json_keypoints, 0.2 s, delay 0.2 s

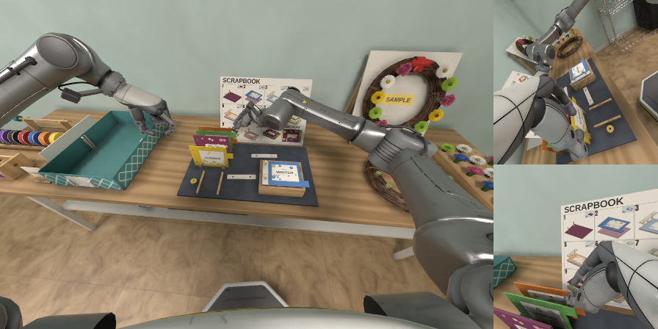R 736 13 150, 14 71 -69, 99 -14 5, 4, tips 16 36 135, 17 65 135, 7 47 80, -11 44 71. L 561 241 246, 1 0 -100, -3 100 0, 15, tips 16 -29 122, 18 -73 124, 7 -47 80, -11 -43 72. Base. Head -3 48. Camera 135 -3 569, 67 -4 -75, -5 -100 0
{"right": {"points": [719.3, -71.7, 232.9, 723.4, 15.0, 149.2, 747.6, 11.6, 150.5], "thumb": [16.1, 35.6, 134.5], "index": [17.1, 65.5, 135.2], "middle": [7.0, 47.1, 80.1], "ring": [-10.7, 43.7, 71.3]}, "left": {"points": [559.9, 240.8, 366.4, 560.1, 258.1, 246.4, 561.2, 223.2, 246.4], "thumb": [16.0, -28.5, 122.3], "index": [17.6, -72.6, 123.9], "middle": [6.7, -46.9, 79.9], "ring": [-10.5, -43.1, 71.5]}, "base": [0.0, 0.0, 0.000], "head": [-0.052, 0.837]}

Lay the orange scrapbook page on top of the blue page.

{"right": {"points": [722.1, -59.0, 220.7, 726.4, 27.6, 136.9, 750.3, 24.3, 138.2], "thumb": [16.0, 35.7, 134.5], "index": [17.0, 66.2, 135.2], "middle": [6.2, 46.8, 79.6], "ring": [-10.7, 43.7, 71.4]}, "left": {"points": [559.9, 241.0, 366.4, 560.0, 258.4, 246.4, 561.1, 223.5, 246.4], "thumb": [15.9, -27.7, 122.3], "index": [17.5, -73.0, 123.7], "middle": [6.7, -47.1, 79.8], "ring": [-10.5, -43.0, 71.5]}}
